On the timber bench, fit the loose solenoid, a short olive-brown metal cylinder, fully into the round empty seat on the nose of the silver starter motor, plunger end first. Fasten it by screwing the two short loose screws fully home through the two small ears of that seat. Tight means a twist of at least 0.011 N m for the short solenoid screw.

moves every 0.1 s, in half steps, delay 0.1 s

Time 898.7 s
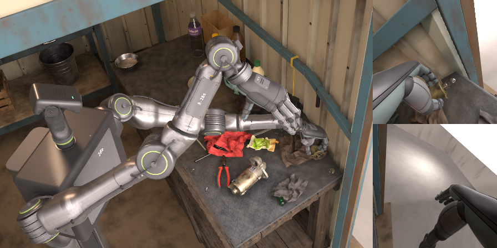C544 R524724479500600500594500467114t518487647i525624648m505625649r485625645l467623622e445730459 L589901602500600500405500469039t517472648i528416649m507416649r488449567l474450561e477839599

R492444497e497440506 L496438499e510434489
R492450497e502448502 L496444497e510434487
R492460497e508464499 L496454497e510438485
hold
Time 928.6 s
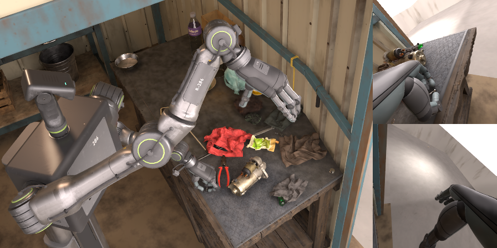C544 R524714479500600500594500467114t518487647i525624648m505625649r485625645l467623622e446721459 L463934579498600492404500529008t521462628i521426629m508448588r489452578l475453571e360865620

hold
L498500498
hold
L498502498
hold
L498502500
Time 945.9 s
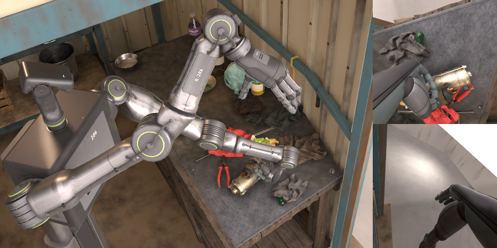C544 R524707479500600500594500467114t518487647i525624648m505625649r485625645l467623622e446714459 L521910584426537556462408510000t521455628i523435630m508447575r488449566l474451560e476830569

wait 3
L490492498498498498500
L490492498494494497500
L488492498492492497500
L490492498488490498500
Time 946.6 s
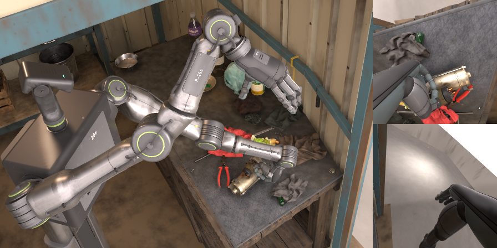C544 R524707479500600500594500467114t518487647i525624648m505625649r485625645l467623622e446714459 L520909584425539554460409511000t521455628i523435630m508447575r488449566l474451560e474832572

L490492498488488498500
L491494503486488498500
L491494505486486496500
L493492505484486496500
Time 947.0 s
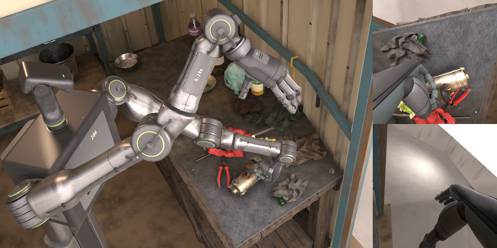C544 R524707479500600500594500467114t518487647i525624648m505625649r485625645l467623622e446714459 L519909584423544546458410515000t521455628i523435630m508447575r488449566l474451560e473834576

L491492505486486496500
L493492507486488498500
L493494505488490498500
L495494503490490498500
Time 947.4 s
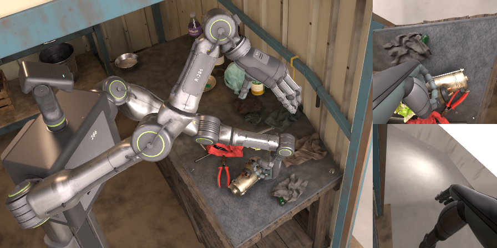C544 R524707479500600500594500467114t518487647i525624648m505625649r485625645l467623622e446714459 L519909584420548537456412519000t521455628i523435630m508447575r488449566l474451560e471835582

hold
hold
hold
hold
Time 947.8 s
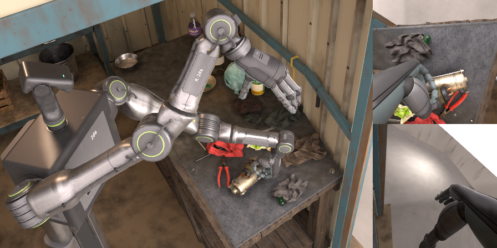C544 R524707479500600500594500467114t518487647i525624648m505625649r485625645l467623622e446714458 L519909585420550533455413520000t521455628i523435630m508447575r488449566l474451560e471834583

hold
hold
hold
L496498499
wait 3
L498496500
hold
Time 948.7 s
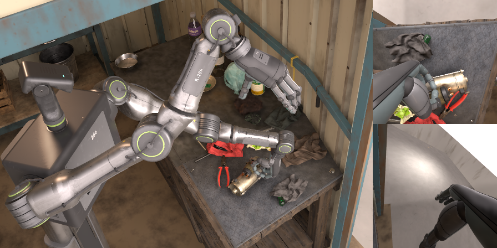C544 R524707479500600500594500467114t518487647i525624648m505625649r485625645l467623622e446714459 L519909585420549533455413520000t521455628i523435630m508447575r488449566l474451560e471834583

L500496500
L500496500
L502496502
hold
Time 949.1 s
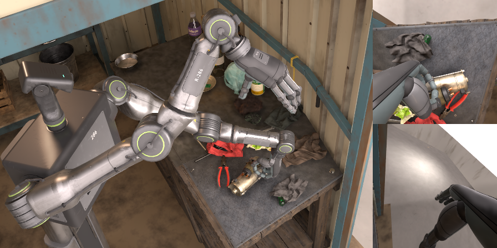C544 R524707479500600500594500467114t518487647i525624648m505625649r485625645l467623622e446714459 L520909585420549533455413520000t521455628i523435630m508447575r488449566l474451560e473833582

hold
hold
hold
hold
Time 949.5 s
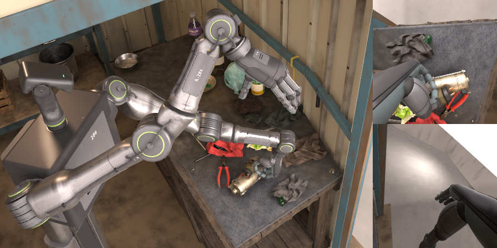C544 R524707479500600500594500467114t518487647i525624648m505625649r485625645l467623622e446714459 L520909585420549533455413520000t521455628i523435630m508447575r488449566l474451560e473832582

hold
L496494499
hold
L498494500
hold
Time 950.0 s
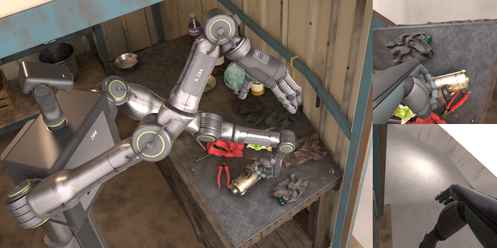C544 R524707479500600500594500467114t518487647i525624648m505625649r485625645l467623622e446714459 L520909585420549533455413520000t521455628i523435630m508447575r488449566l474451560e473832582

L498494500
hold
L496492499
L496492497
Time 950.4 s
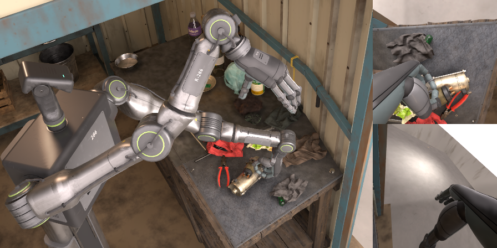C544 R524707479500600500594500467114t518487647i525624648m505625649r485625645l467623622e446714459 L520909585420549533455413520000t521455628i523435630m508447575r488449566l474451560e474832582

hold
L496494499
L496494499
hold
